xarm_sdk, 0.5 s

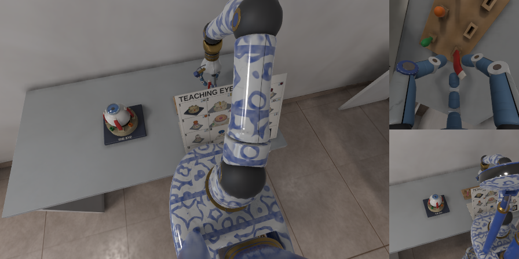R 540 -88 79, -11 0 -99, 99 -1 -11, 28, tips 0 -22 146, 19 11 147, -19 11 147. Base. Head -15 64. Camera 0 135 762, 42 -11 -90, -26 -97 0
arm.set_servo_cartesian([540.1, -88.0, 79.5, -173.7, 0.1, 89.6])
arm.set_gripper_position(165)
arm.move_thumb(0.0, -21.6, 146.4)
arm.move_index(18.7, 11.1, 146.9)
arm.move_middle(-19.1, 11.2, 146.6)
base.move(0.0, 0.0, 0.0)
head.move(-15.0, 63.9)

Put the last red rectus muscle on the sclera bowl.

arm.set_servo_cartesian([540.2, -87.9, 79.3, -173.7, 0.1, 89.6])
arm.set_gripper_position(119)
arm.move_thumb(0.0, -17.4, 147.2)
arm.move_index(15.3, 9.3, 147.9)
arm.move_middle(-15.7, 9.4, 147.5)
base.move(-0.2, 0.0, 0.0)
head.move(-14.9, 63.9)
